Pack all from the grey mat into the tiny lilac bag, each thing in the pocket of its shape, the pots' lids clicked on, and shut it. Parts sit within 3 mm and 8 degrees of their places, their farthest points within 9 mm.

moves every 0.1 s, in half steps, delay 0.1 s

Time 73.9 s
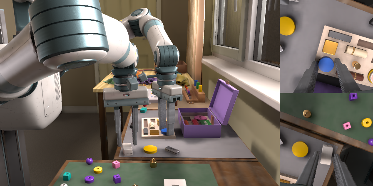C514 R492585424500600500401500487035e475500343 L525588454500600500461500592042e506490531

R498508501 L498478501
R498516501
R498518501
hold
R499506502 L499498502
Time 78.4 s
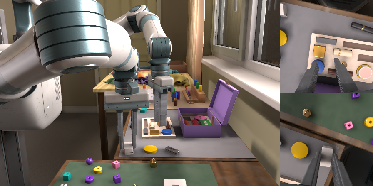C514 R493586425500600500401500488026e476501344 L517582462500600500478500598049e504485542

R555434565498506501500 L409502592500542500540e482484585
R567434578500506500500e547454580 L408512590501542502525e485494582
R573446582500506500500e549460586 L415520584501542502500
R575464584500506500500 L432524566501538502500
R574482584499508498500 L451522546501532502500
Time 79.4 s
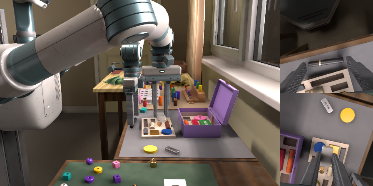C514 R524573458499600499400499497026e497492379 L496586484500600500518500598100e500483561

R574500584501506498500e537512593
R575500584501506498500e533516596
R575498582501506498500e530516600
R575498582499508498500
R572498579
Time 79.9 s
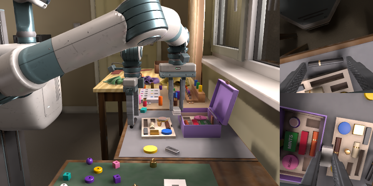C514 R539573474499600500400499502026e503494396 L496586484500600500518500598100e500483561

R563500571501506498500
R550506556501506498500
R531520534
R516536518
R506546506e508524512
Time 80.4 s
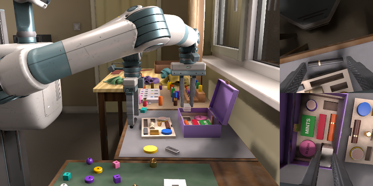C514 R550575487500600500400500506026e507499414 L496586484500600500518500598100e500483561

R502546499e507524504
R499536498
R498522499
R498510499
hold
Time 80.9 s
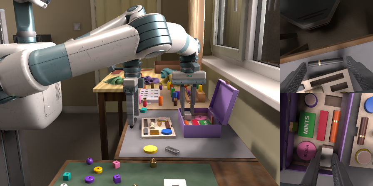C514 R551583488500600500400500506026e508503415 L496586484500600500518500598100e500483561

hold
hold
hold
hold
R497498497 L497500497
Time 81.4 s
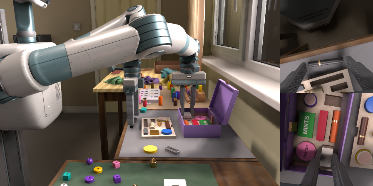C514 R551584487500600500400500506026e508504415 L496586484500600500518500598100e500483561

hold
hold
hold
hold
hold
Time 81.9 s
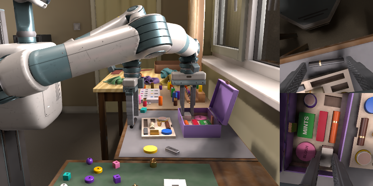C514 R551584487500600500400500506026e508504414 L496587484500600500518500598100e501483560

hold
hold
hold
hold
hold
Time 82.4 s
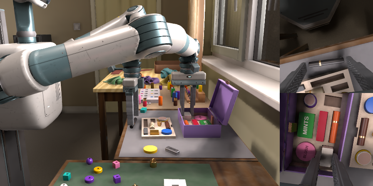C514 R551584487500600500400500506026e508503414 L496587484500600500518500598100e501483560

hold
hold
hold
hold
hold
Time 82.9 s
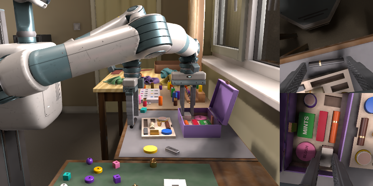C514 R551584487500600500400500506026e508503414 L496587484500600500518500598100e501483560

hold
L500502500
R498502501 L500506500
R498506501 L500508500
R498510501 L498510499
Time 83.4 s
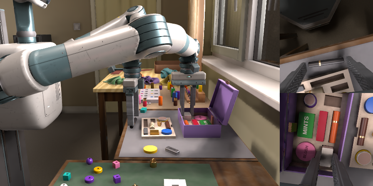C514 R551584487500600500400500506026e508504414 L496587484500600500518500598100e501484560

R499512498 L498510499
R498512499 L498508499
hold
L498502501
hold
